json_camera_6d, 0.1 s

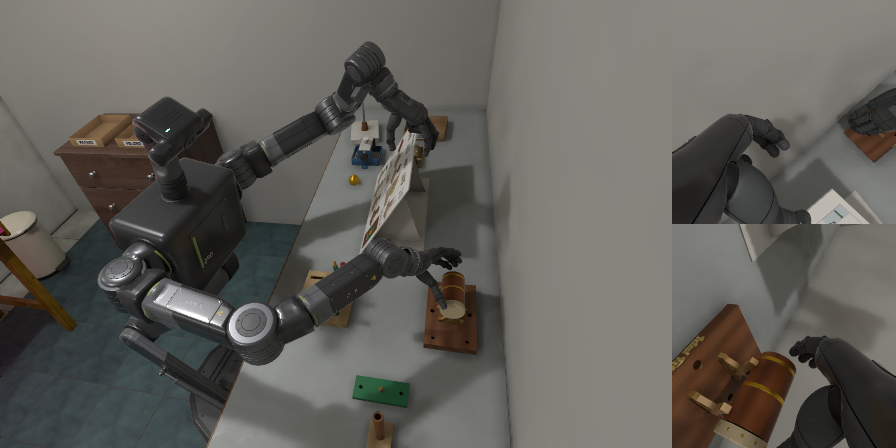R 271 149 1005, 72 67 19, 33 -57 75, 96, tips 15 -24 117, 21 117 118, 4 118 119, -13 118 115, -28 114 95. L 178 -184 1005, 12 75 65, -92 -16 35, 67, tips 15 -5 124, 24 -88 125, 6 -88 125, -10 -40 66, -22 -39 60. Base. Camera 925, -12 -75 -66
{"right": {"position": [0.271, 0.149, 1.005], "rotation": [-0.608, 0.480, 0.632, 0.330, -0.571, 0.752], "gripper": 0.096, "thumb": [0.015, -0.024, 0.117], "index": [0.021, 0.117, 0.118], "middle": [0.004, 0.118, 0.119], "ring": [-0.013, 0.118, 0.115], "little": [-0.028, 0.114, 0.095]}, "left": {"position": [0.178, -0.184, 1.005], "rotation": [-0.368, 0.643, -0.671, -0.923, -0.163, 0.350], "gripper": 0.067, "thumb": [0.015, -0.005, 0.124], "index": [0.024, -0.088, 0.125], "middle": [0.006, -0.088, 0.125], "ring": [-0.010, -0.040, 0.066], "little": [-0.022, -0.039, 0.060]}, "base": [0.000, 0.000, 0.000]}

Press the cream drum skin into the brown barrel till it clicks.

{"right": {"position": [0.274, 0.163, 1.017], "rotation": [-0.604, 0.482, 0.635, 0.330, -0.574, 0.749], "gripper": 0.096, "thumb": [0.015, -0.025, 0.116], "index": [0.021, 0.113, 0.119], "middle": [0.004, 0.116, 0.119], "ring": [-0.013, 0.116, 0.116], "little": [-0.028, 0.114, 0.095]}, "left": {"position": [0.177, -0.184, 1.005], "rotation": [-0.368, 0.644, -0.671, -0.923, -0.163, 0.350], "gripper": 0.068, "thumb": [0.015, -0.006, 0.124], "index": [0.024, -0.088, 0.125], "middle": [0.006, -0.088, 0.125], "ring": [-0.010, -0.040, 0.065], "little": [-0.021, -0.039, 0.060]}, "base": [0.000, 0.000, 0.000]}
